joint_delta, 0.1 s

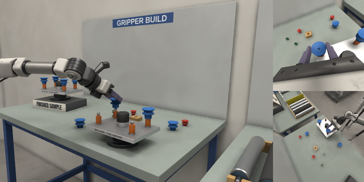R joints -58 101 83 123 127 65 -70, 817 -58 160, 81 -10 -58, -13 -99 0, 48. Torso joints 576. Base. Camera 167 -689 335, 77 61 -16, 62 -78 2

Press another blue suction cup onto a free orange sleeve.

R499492509505513499495490 B500500500
